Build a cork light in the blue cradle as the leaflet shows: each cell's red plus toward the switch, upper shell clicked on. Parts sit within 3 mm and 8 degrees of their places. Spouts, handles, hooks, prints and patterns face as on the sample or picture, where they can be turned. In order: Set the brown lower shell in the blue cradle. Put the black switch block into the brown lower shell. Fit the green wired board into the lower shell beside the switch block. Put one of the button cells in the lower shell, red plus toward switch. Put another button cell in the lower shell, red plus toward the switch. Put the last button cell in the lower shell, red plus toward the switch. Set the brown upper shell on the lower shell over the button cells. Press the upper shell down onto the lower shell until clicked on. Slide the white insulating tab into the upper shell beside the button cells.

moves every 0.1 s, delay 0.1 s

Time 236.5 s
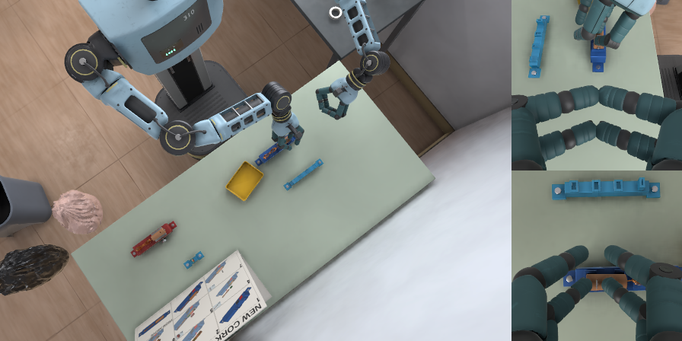C582 R533792315525588460418498443015t519484631i519516631m481514631r481486631e451730304 L559780337443570458441500581000t519508608i519495608m481493609r481506608e558730429

R499498500t500492500i500508500m500509500r500491500 Lt500501500i500500499m500501499r500500499
R498493500t500485500i500515500m500516500r500484500 Lt500506501i500494501m500495500r500506501
R498485501 Lt500514503i500484503m500485502r500515503
R495475504 Lt500517502i500479503m500481502r500519503
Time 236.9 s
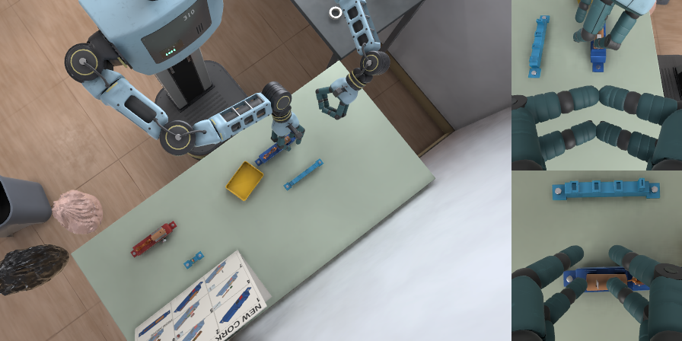C582 R533792315525588460418498443028t519477631i519522631m481521631r481479631e451730304 L559780337443570458441500581000t519510609i519494608m481492609r481507608e558730429

R492468509 Lr500516502
R486462516 Lt500507500i500490500
R482461522 Lt500502500i500497500r500504500
R481465524 Lm500499500
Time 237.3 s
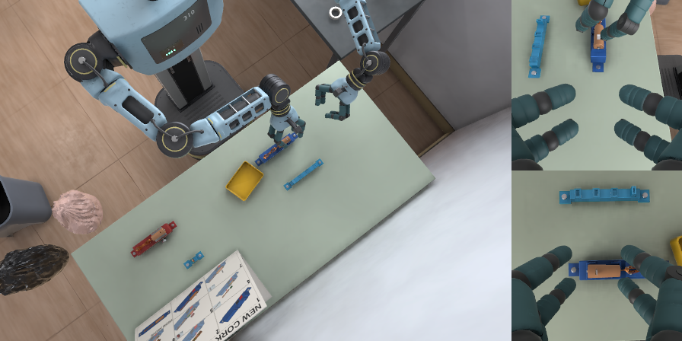C582 R531781317525588461418498443045t519469631i519531631m481530631r481470631e450725301 L559780337443570458441500581036t519526611i519474611m481475611r481525611e558730429

R482473522
R486482517
R491489511
R495494506
